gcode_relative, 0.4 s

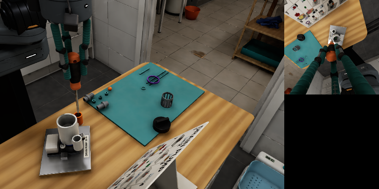R 457 80 326, 0 -1 -100, 23 -97 1, 31. Base. Camera 880 -180 672, -47 60 -65, 74 67 8

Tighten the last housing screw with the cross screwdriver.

G91 G1 X0.8 Y0.8 Z1.0 A0.3 B0.3 C40.7 S18.3
